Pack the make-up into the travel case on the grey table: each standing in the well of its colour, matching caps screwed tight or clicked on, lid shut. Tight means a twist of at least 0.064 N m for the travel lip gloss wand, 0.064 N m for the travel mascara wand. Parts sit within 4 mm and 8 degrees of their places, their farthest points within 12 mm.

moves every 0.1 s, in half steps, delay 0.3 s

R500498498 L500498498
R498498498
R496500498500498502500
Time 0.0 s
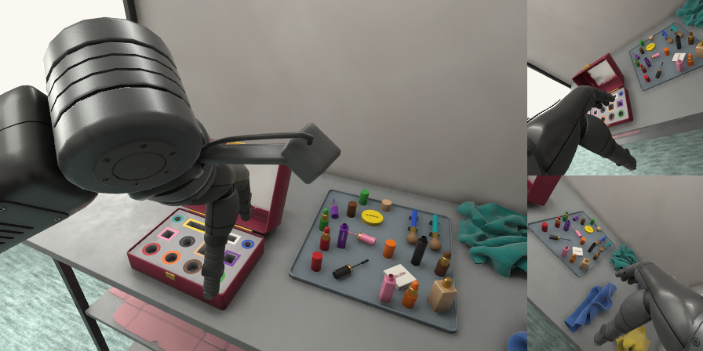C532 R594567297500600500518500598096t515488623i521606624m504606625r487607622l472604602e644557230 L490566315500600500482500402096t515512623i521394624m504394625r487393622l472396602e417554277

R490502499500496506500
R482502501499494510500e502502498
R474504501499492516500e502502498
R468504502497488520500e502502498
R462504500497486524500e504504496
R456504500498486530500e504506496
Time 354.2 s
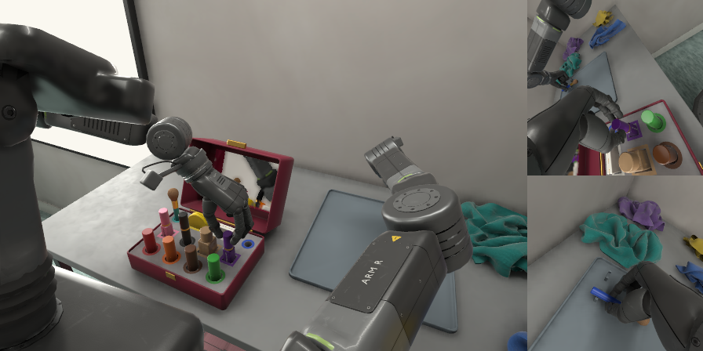C532 R596635409508598519593500463002t516535625i516558626m507545563r490543555l478542551e554574331 L481613370500600500404500527018t515470624i524438625m507438625r490460566l479461560e383545379

Lt500493498i499504498m499503498l500500499
L498498500500516500500t502480494i498508497m499508496r500500497l500500498
L498498500500540500500t502476492i498508496m500510496l501500497
L498500500500562500500t502479493m500510496r500500497e522566533
L498500498500578500500t502479493i498511496m500511495r500500497l501499497
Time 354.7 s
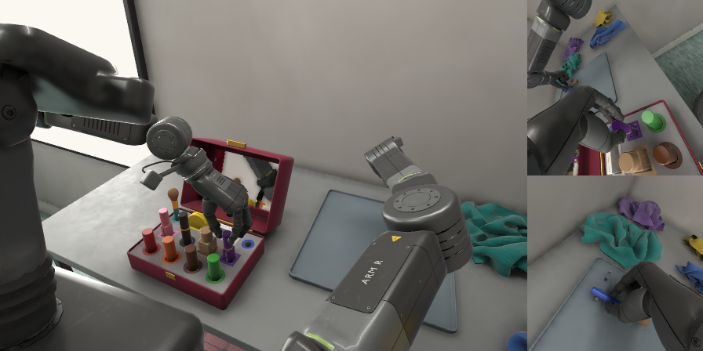C532 R596635409508598519593500463002t516535625i516558626m507545563r490543555l478542551e554574331 L481613370500600500404500528013t515470624i524443625m506441625r490460566l479461559e383545379

L500498498500586500500t501480493r500500497e557560525
L500498498500588500500t500477491i497513495m499512494r500500497l500500498
L498498498500588500500t499474489i496515494m499513494r500500497l500500498e577534508
L498498498500590500500t498473488l500500498
L498498498500582500500t497472488i497517493m499513494r500499497l500499498e580512494
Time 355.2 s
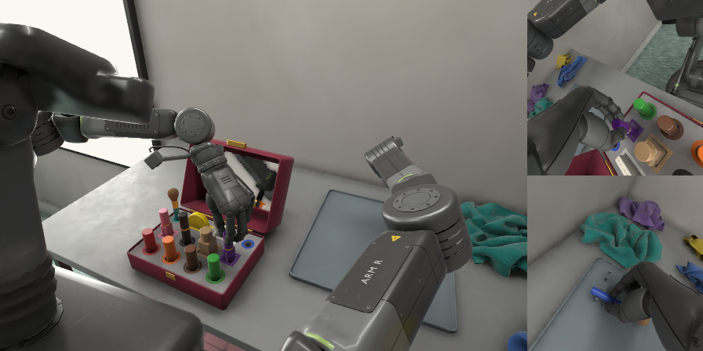C532 R596635409508598519593500463002t516535625i516558626m507545563r490543555l478542551e554574331 L482613371500600500438500579010t518467624i525442626m507442625r490460561l479460555e391560386

L496498498500572500500t495472488l500499498
L496498498502550500500t493472488
L496498498502524500500t492473488r499499499l500499499
hold
Lt489474488r499498499l500499499
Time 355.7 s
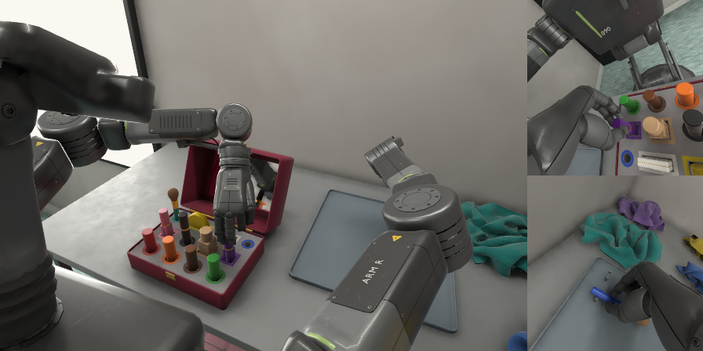C532 R597635409508598519593500463002t516535625i516557626m507545563r490543555l478542551e554574331 L482613370500600499505501600007t523466624i525442626m505445624r491459557l479459552e409565386

hold
L496498498500506500500t488474488
L496498498500526500500
Rt503515494i502485494 L496498498500540502500t486474488
L498498498500530502500e532498490
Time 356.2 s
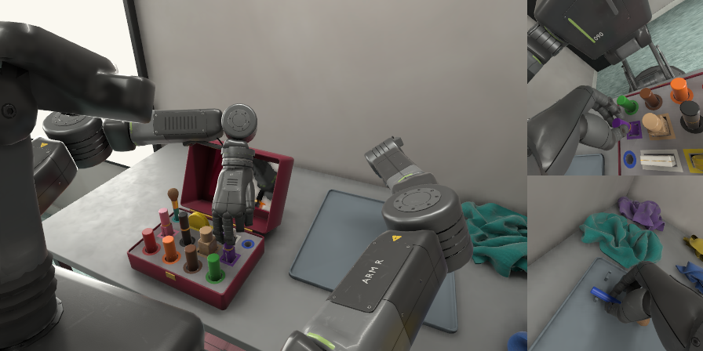C532 R596635409508598519593500463002t516535625i516557626m507545563r490543555l478542551e554574331 L482613370501600500510500600007t523465623i525442626m504445624r490458556l478458551e412566386

Lt483475488m501509495
L496498498502504500500
hold
Lt486476489m501508495
Rt501514496i502486495 Lt494489496i498508497m501504498
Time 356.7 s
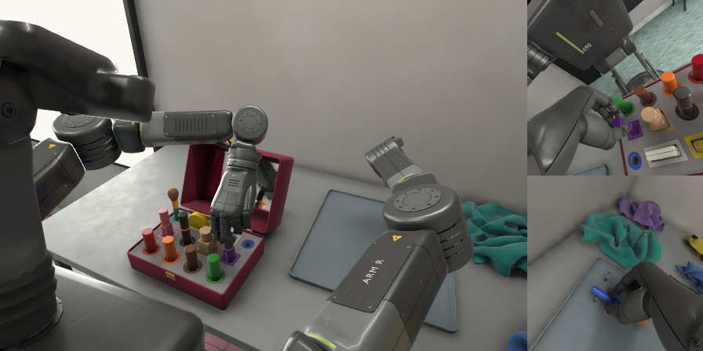C532 R597635409508598519593500463002t517535625i516557626m507545563r490543555l478542551e554573331 L482613370500600499529501596005t525464623i525441626m504446624r490457556l478458551e417566385

L496500500t499500500i500499500m499500500
Rt501513496i502487495 Lt499501500m500499500
Lt498502500i500499500m500497500
L496488498t498502500i500499500m500496500
Ri502488495 L496468498t498503500i500497499m500495500
L496456500504492504500t494510501i500491499m500486501r500502503l500501501
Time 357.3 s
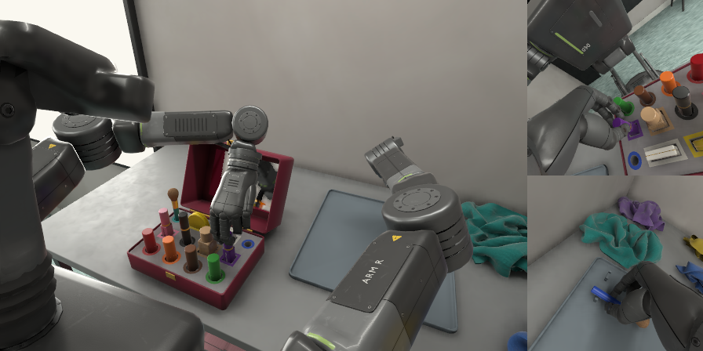C532 R596635409508598519593500463002t516535625i516557626m507545563r490543555l478542551e554574331 L482613370500600500530500596008t527465623i525439626m504446624r490457556l478458551e417566385

L496456502508484508500t492512501i499490499m501484501r500502506l501502505
L496460506513476511500t493508501i499493500m501490501r500502506l500502504
L494466508515470515500t495502500i499498500m501497500r500500503l501502504e499464488
L494468508517468517500m501500500r500500502l500501504
L494468508517468517500r500500502l501500504
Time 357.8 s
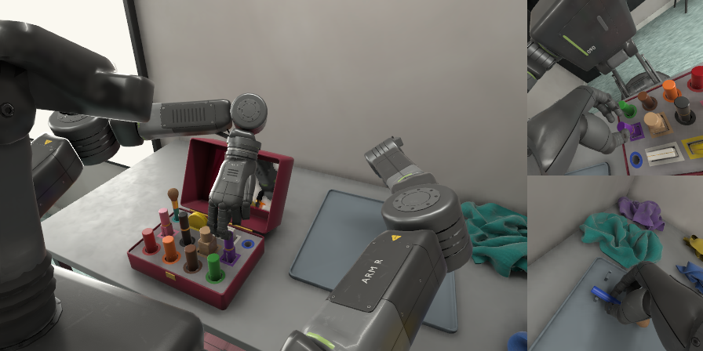C532 R596635409508598519593500463002t516535625i516557625m507545563r490543555l478542551e554574331 L481606371497600502524498597028t521475624i525431625m505432625r490459559l478459552e417562384

L494468508517468515500t499500500r500500502
L493468510517466515500r500500502
L493468510517466517500r500500502
L493468510517468517500e509468482
L495470510517468515500e511468481
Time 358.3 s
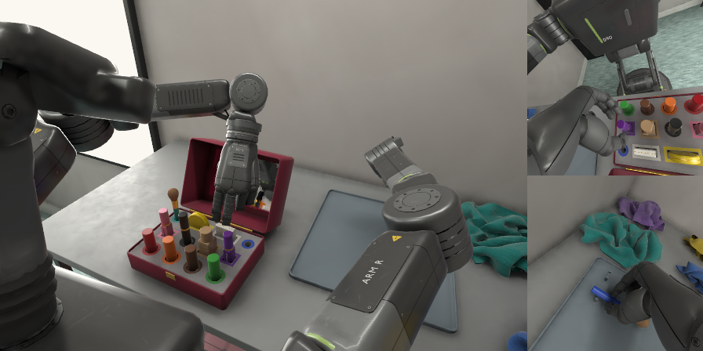C532 R596635409508598519593500463002t516535625i516557625m507545563r490543555l478542551e554574331 L480598374481597513498486599033t516477624i524429625m506429625r490460564l479461559e417553381

L495470510517468515500e509472482
R496486498 L493472510515466515500e511476483
R496470498 L493472510517466515500
R482456493498494496500 L493472510517466513500
R461452486495486490500 L493472510517466513500
